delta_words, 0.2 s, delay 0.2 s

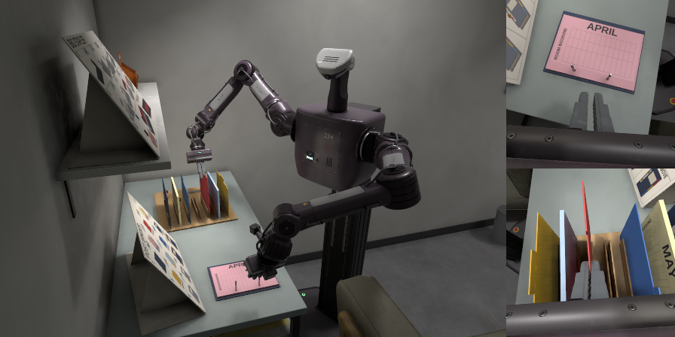R -230 653 1426, 19 81 -56, -95 0 -32, 1. L 10 714 841, -23 85 47, 90 0 44, 7. Base. Camera 834, 0 40 92, 100 0 0

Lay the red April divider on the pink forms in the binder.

R left 3 up 55 near 53 tipnear 10 cw 7 tipright 9 close 1 L right 1 open 1 B500500500
